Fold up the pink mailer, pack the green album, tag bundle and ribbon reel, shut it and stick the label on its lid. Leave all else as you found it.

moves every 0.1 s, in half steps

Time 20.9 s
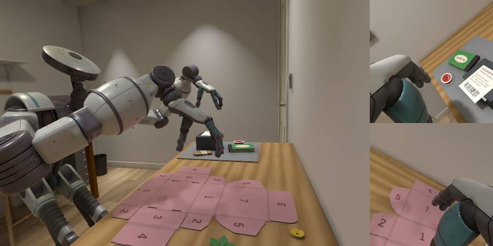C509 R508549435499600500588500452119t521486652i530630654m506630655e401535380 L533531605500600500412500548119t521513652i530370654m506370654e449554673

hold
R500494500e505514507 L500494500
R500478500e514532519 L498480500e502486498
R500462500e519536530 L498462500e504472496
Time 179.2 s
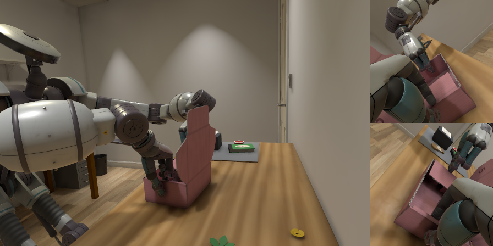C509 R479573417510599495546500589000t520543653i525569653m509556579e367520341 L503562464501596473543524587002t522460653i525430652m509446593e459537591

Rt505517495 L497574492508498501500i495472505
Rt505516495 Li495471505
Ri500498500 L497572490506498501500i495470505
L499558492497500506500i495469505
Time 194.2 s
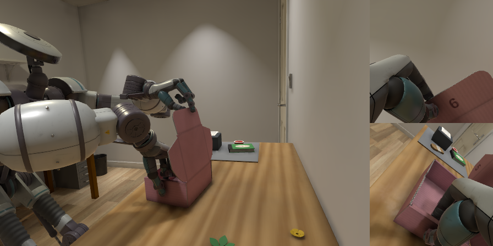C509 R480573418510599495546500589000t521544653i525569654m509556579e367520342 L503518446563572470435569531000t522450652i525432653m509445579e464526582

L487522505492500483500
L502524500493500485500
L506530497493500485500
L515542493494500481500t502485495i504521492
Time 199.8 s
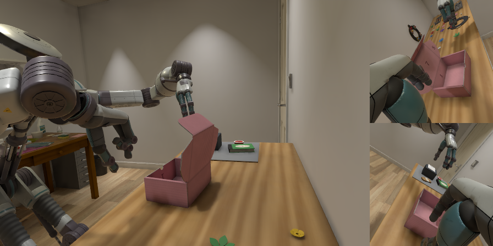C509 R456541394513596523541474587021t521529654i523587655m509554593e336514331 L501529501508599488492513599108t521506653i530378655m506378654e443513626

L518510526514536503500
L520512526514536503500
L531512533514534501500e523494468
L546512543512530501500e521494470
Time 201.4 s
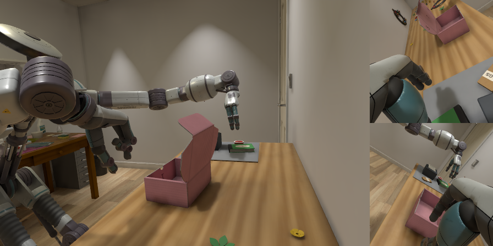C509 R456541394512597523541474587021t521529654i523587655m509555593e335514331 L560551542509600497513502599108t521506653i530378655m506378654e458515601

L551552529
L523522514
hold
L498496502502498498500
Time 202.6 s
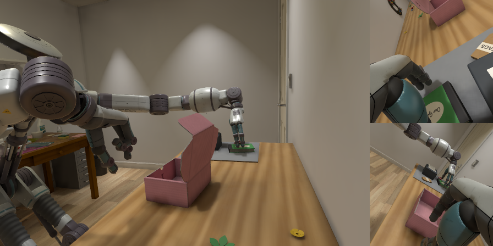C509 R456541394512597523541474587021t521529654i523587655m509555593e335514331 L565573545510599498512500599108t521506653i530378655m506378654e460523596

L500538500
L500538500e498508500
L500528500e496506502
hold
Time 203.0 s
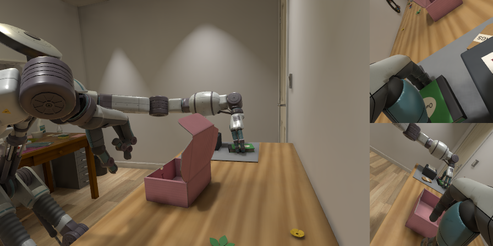C509 R456541394512597523541474587021t521529654i523587655m509555593e335514331 L565579545510599498512500599108t521506653i530378655m506378654e459525595

hold
hold
Lt500498500i500501500m500501500
L500500500t500495500i500504500m500504500
Lt500494500i500505500m500505500
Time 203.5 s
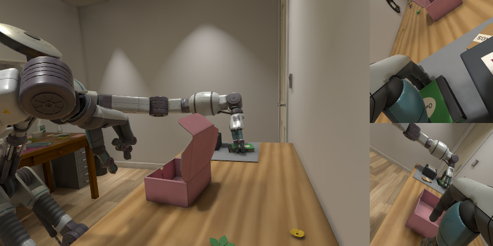C509 R456541394512597523541474587021t521529654i523587655m509555593e335514331 L565579545510599498512500599104t521504653i530380655m506379654e459526595

Lt500494500i500505500m500505500
Lt500494500i500505500m500505500
Lt500494500i500505500m500505500
Lt500499500i500505500m500505500
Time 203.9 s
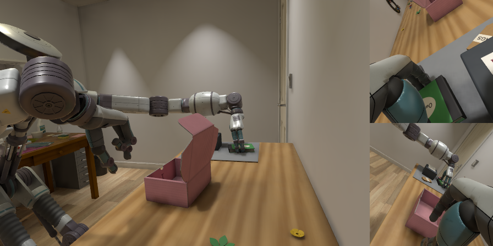C509 R456541394512597523541474587021t521529654i523587655m509555593e335514331 L565579545510599498512500599092t522497653i530385655m506385654e459526595

Lt500498500i500501500m500501500
Lt500489501i500507501m500503500
Lt500478500i500512501m500505500
Lt501474500i500517501m500508500
Lt501476499
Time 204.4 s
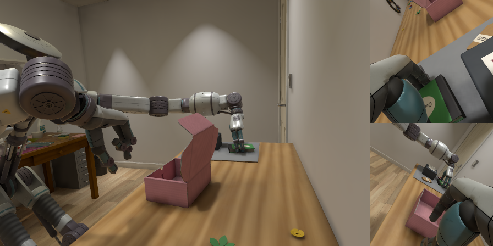C509 R456541394512597523541474587021t521529654i523587655m509555593e335514331 L565579544510599498512501599086t521493653i530386655m506387655e459526595

Li500518500m500510499
Lm500509499
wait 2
L500480500
L500450500
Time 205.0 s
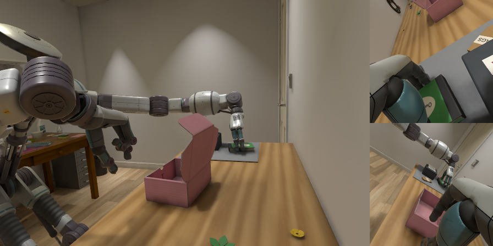C509 R456541394512597523541474587021t521529654i523587655m509555593e335514331 L565576545510599498512501599086t522494653i530388654m506388654e459525595

L500416500
L498396500
L485394490e498454516
L468408479500502500500e491464529
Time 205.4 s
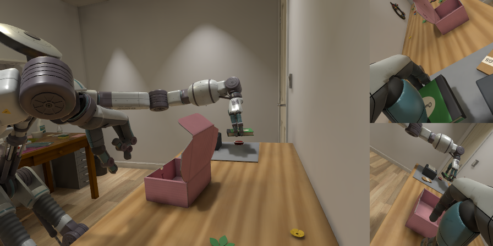C509 R456541394512597523541474587021t521529654i523587655m509555593e335514331 L563558544510599498512500599086t522494653i530388654m506388654e460517597

L443438466502506502500e480484542
L420470454502508504500e473504552
L409490445500508504500e473514552
L405496443500508504500e471516547
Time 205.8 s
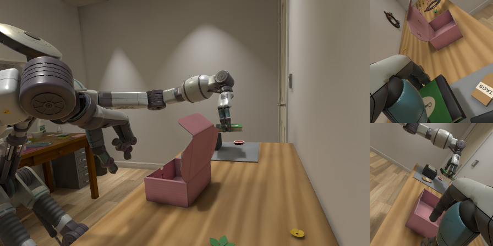C509 R456541394512597523541474587021t521529654i523587655m509555593e335514331 L548549535509600499517499599086t522494653i530388654m506388654e455516608

L405496443499508506500e476510538
L405494443497508506500e481506532
L405496443497508506500e483506527
L405496443499508506500e486506521
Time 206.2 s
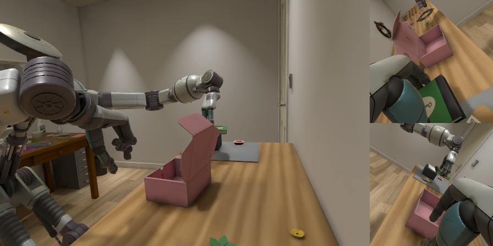C509 R456541394512597523541474587021t521529654i523587655m509555593e335514331 L525548521506600499523499597086t522494653i530388654m506388654e450518615

L407494441499508506500e491504513
L410496437500508504500e495506506
L417496428498510502500e503506494
L424498418498510502500e512504481
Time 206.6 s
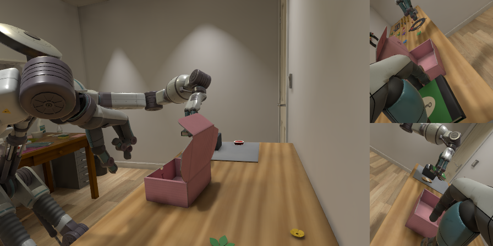C509 R456541394512597523541474587021t521529654i523587655m509555593e335514331 L507547507505600499529499596086t522494653i530388654m506388654e449518617

L434498411498510502500e519506470
L443500406498510500500e526506456
L449500403496512498500e529506449
L451498401496512496500e529506445
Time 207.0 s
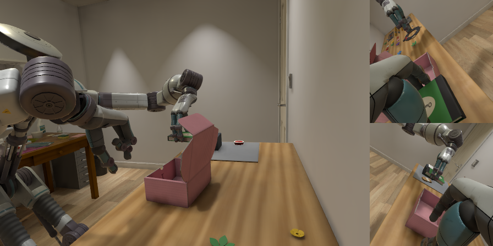C509 R456541394512597523541474587021t521529654i523587655m509555593e335514331 L495547486506600498537500593086t522494653i530388654m506388654e454519608

L451498401496510496500e530504439
L451498401496510496500e528506438
L451502401496508496500e529504430
L451506401498506498500e527504430
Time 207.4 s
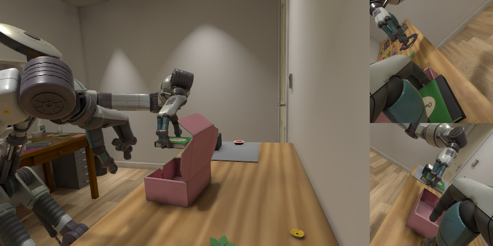C509 R456541394512597523541474587021t521529654i523587655m509555593e335514331 L484548465509599496543500590086t522494653i530388654m506388654e461520594

L453506401e525502426
L453508403e521504428
L466506432e515502445
L485502472e506500478
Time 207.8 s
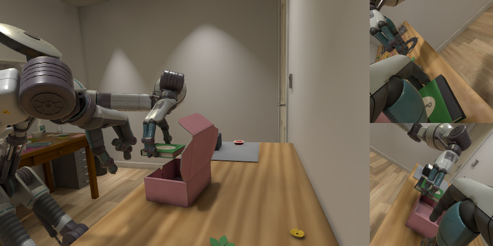C509 R456542393512597523541474587021t521529654i523587655m509555593e335514331 L476549447509600496543499590086t522494653i530388654m506388654e465520579

hold
hold
hold
L500500498
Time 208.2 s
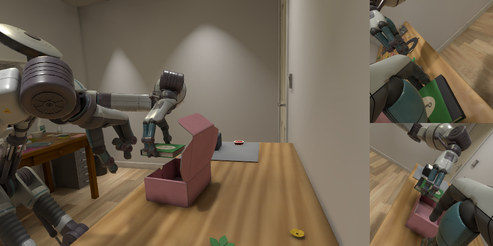C509 R456541394512597523541474587021t521529654i523587655m509555593e335514331 L476549448509599495543500590086t522494653i530388654m506388654e465520579

hold
L500500498
L500498498
hold
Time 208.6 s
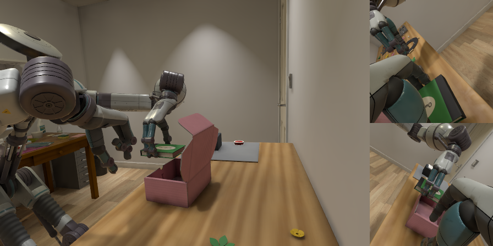C509 R456541394512597523541474587021t521529654i523587655m509555593e335514331 L476549447509599495543500590086t522494653i530388654m506388654e466521578

hold
hold
L523514490
L546528480
L553538475500498500500
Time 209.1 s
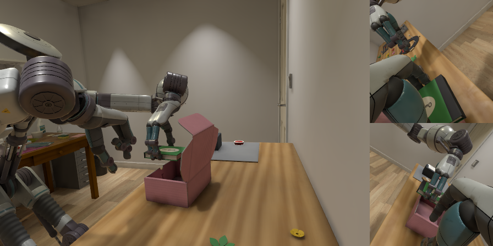C509 R456541394512597523541474587021t521529654i523587655m509555593e335514331 L481552445509599495543500590086t522494653i530388654m506388654e466522576

L547538476
L534540483
L523542490e499514490
L511548495e498514496
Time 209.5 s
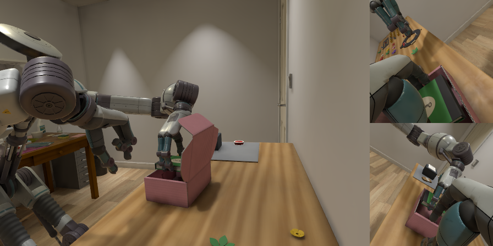C509 R456541394512597523541474587021t521529654i523587655m509555593e335514331 L488560442509600496543500591086t522494653i530388654m506388654e466526571

L504554498
L500554500
L500548500
L498544500
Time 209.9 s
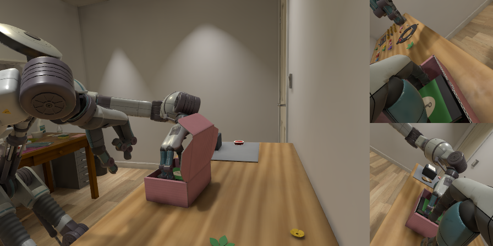C509 R456541394512597523541474587021t521529654i523587655m509555593e335514331 L490572441509599495542500591086t522494653i530388654m506388654e465531571

L500538500
L500530500
L500524500
L500514500
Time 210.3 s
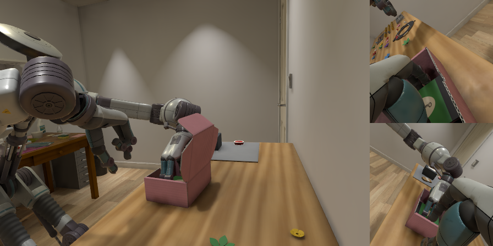C509 R456541394512597523541474587021t521529654i523587655m509555593e335514331 L490579441509599495542500591086t522494653i530388654m506388654e464535571

hold
hold
Lt501481500i499512501m500506500
Lt500494500i500504500m500502500
Lt500501500i501500500m500499500
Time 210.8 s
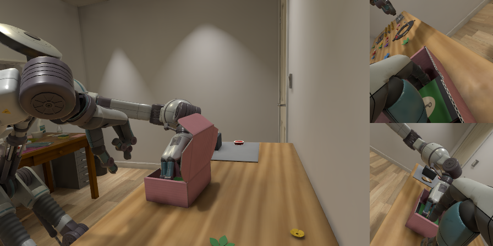C509 R456541394512597523541474587021t521529654i523587655m509555593e335514331 L489580441509599495542501591086t522494653i530387654m506387654e464536571

Li501500500
Li500499500m500499500
Lt500499500m500499500
Lt500502500i500497500m500497500
